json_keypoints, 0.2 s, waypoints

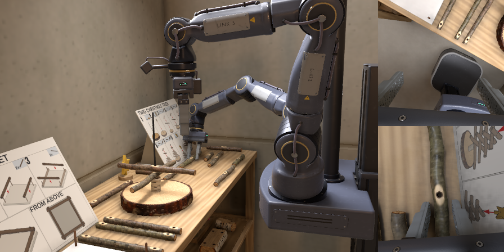R 559 -484 18, 3 36 -93, 100 -9 0, 31. L 331 328 343, 0 0 -100, 34 -94 0, 110. Base. Camera 29 1238 535, 30 -93 -20, -95 -30 -2
{"right": {"points": [555.2, -527.4, 130.1, 533.7, -481.7, 18.3, 584.9, -486.3, 18.3]}, "left": {"points": [331.2, 328.3, 462.5, 353.1, 267.3, 342.4, 309.1, 389.6, 342.6]}, "base": [0.0, 0.0, 0.000]}

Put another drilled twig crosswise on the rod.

{"right": {"points": [555.5, -526.9, 129.1, 549.5, -482.7, 17.2, 569.8, -484.6, 17.3]}, "left": {"points": [331.0, 328.7, 462.5, 353.0, 267.6, 342.4, 308.9, 389.9, 342.6]}, "base": [-0.1, 0.0, 0.000]}
